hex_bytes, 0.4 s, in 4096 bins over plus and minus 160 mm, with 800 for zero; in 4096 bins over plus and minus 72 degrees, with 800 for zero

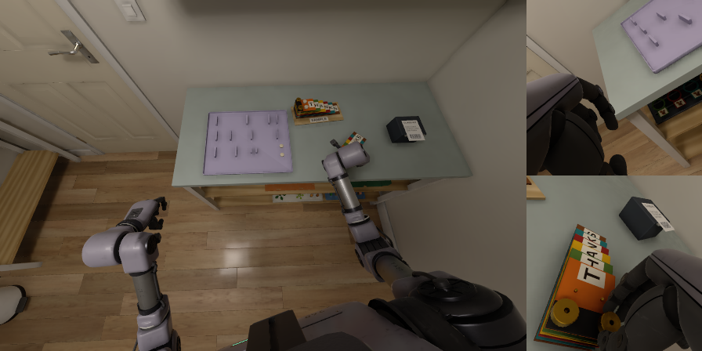R 372 707 339, -1 100 1, 86 1 51, 17, tips 14 30 124, 22 63 126, 5 62 124, -12 42 56, -28 40 51. L -359 638 95, 0 100 0, 15 0 -99, 15, tips 15 -25 109, 23 -67 109, 5 -43 74, -11 -40 66, -27 -38 59. Base. Head -17 69. Camera 784, 0 93 36, 100 0 0

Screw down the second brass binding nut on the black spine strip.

8037FD7FD8017F990AF898087E580C8008008008008008007FD8177EC800800800800800800800800800D77800800800800800800800800800800800800800800800800800800800800
